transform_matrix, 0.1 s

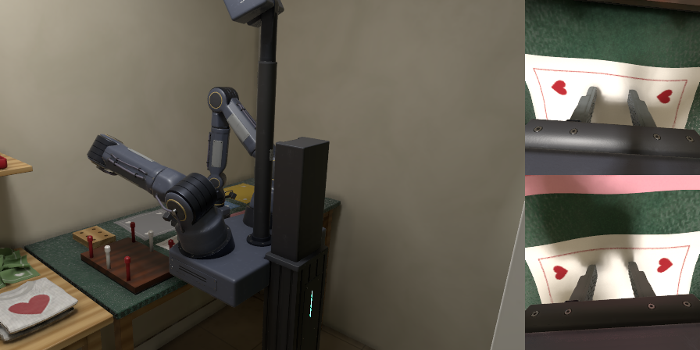R 331 -165 18, 0 0 -100, -100 1 0, 45. L 332 -6 18, 0 0 -100, 100 -1 0, 45. Base. Camera -712 883 680, 59 -76 -27, -78 -62 4
right matrix: -0.005 -1.000 0.002 0.331 -1.000 0.005 0.000 -0.165 0.000 -0.002 -1.000 0.018; gripper: 0.045
left matrix: 0.008 1.000 -0.004 0.332 1.000 -0.008 0.003 -0.006 0.003 -0.004 -1.000 0.018; gripper: 0.045
base: 0.000 0.000 0.000

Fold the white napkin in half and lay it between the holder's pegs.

right matrix: -0.005 -1.000 0.002 0.331 -1.000 0.005 0.000 -0.165 0.000 -0.002 -1.000 0.017
left matrix: 0.008 1.000 -0.004 0.332 1.000 -0.008 0.003 -0.006 0.003 -0.004 -1.000 0.015
